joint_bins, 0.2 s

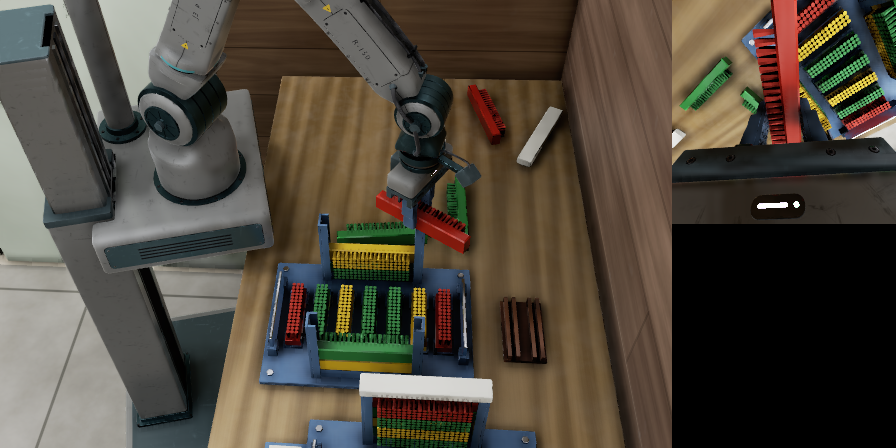R joints 38 18 7 123 -3 39 19, 404 -211 995, 0 1 -100, -75 -67 -1, 32. Torso joints 564. Base. Camera 166 -1020 1928, 8 65 -75, 98 -18 -4

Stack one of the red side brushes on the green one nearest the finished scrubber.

149 125 129 133 127 126 81 0 128 128 128 128
